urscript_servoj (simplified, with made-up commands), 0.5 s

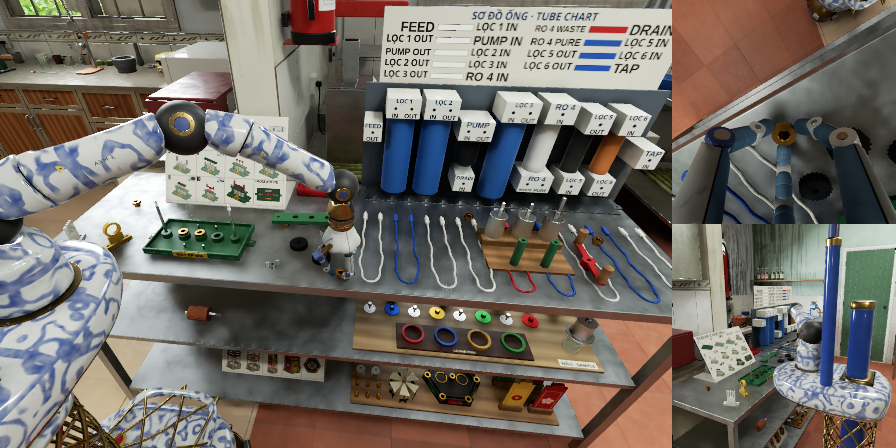R joints 50 72 -30 58 33 58 -110, 330 -547 22, -1 -1 -100, 86 51 -1, 27, tips 0 -22 147, 19 11 147, -19 11 147. Torso joints 582. Base. Camera -310 -605 649, 80 9 -59, 11 -99 0
servoj([0.8703, 1.2489, -0.5200, 1.0083, 0.5791, 1.0097, -1.9182])
rq_move(206)
set_thumb([0.000, -0.022, 0.147])
set_index([0.019, 0.011, 0.147])
set_middle([-0.019, 0.011, 0.147])
set_torso([0.582])
set_base([0.000, 0.000, 0.0000])

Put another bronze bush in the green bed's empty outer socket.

servoj([0.8696, 1.2462, -0.5201, 1.0122, 0.5789, 1.0087, -1.9193])
rq_move(241)
set_thumb([0.000, -0.013, 0.143])
set_index([0.007, 0.004, 0.142])
set_middle([-0.007, 0.004, 0.142])
